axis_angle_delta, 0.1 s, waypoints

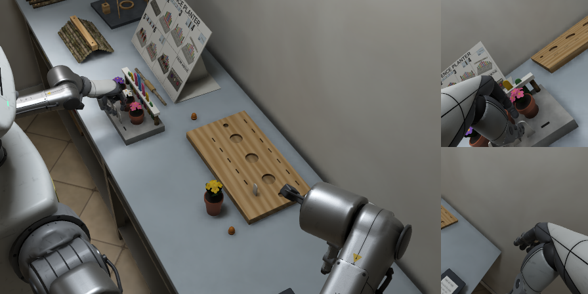R 496 -458 515, 0 0 -100, 100 0 0, 104, tips 9 -10 133, 25 112 135, 7 113 135, -11 113 131. L 538 515 86, 23 -3 -97, -97 12 -23, 4, tips 16 -36 133, 17 -65 134, 7 -48 71, -11 -45 65. Base. Camera -15 -723 1327, 43 53 -73, 79 -61 2

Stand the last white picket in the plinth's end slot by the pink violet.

right position: 0.0 0.0 0.0; rotation: 0.05 -0.92 -0.39 0.1
left position: 0.0 0.0 3.1; gripper: 0.5; thumb: 0.0 0.1 0.1; index: 0.0 -0.1 0.0; middle: 0.0 0.1 0.6; ring: 0.0 0.1 0.5
base: 0.0 -0.1 0.0
